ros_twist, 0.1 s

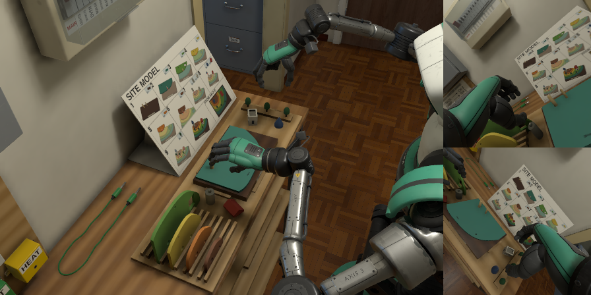R 523 -213 215, -1 0 -100, 94 35 -1, 60, tips 15 9 124, 24 84 126, 6 85 125, -10 40 66, -22 39 60. L 544 89 158, 61 2 -79, -79 1 -61, 40, tips 15 -19 124, 21 -74 125, 4 -74 125, -12 -74 122, -28 -77 109. Base. Camera 190 780 973, 33 -63 -70, -90 -43 -4

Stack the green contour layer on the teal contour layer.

right_twist: {linear: {x: 0.000, y: 0.000, z: 0.000}, angular: {x: 0.00, y: 0.00, z: 0.00}}
right_gripper: {position: 0.060}
right_thumb: {thumb_x: 0.000, thumb_y: 0.000, thumb_z: 0.000}
right_index: {index_x: 0.000, index_y: 0.000, index_z: 0.000}
right_middle: {middle_x: 0.000, middle_y: 0.000, middle_z: 0.000}
right_ring: {ring_x: 0.000, ring_y: 0.000, ring_z: 0.000}
right_little: {little_x: 0.000, little_y: 0.000, little_z: 0.000}
left_twist: {linear: {x: 0.075, y: 0.143, z: 0.044}, angular: {x: -0.04, y: 0.70, z: 0.03}}
left_gripper: {position: 0.040}
left_thumb: {thumb_x: 0.000, thumb_y: 0.000, thumb_z: 0.000}
left_index: {index_x: 0.000, index_y: 0.000, index_z: 0.000}
left_middle: {middle_x: 0.000, middle_y: 0.000, middle_z: 0.000}
left_ring: {ring_x: 0.000, ring_y: 0.000, ring_z: 0.000}
left_little: {little_x: 0.000, little_y: 0.000, little_z: 0.000}
cmd_vel: {linear: {x: 0.000, y: 0.000}, angular: {z: 0.00}}
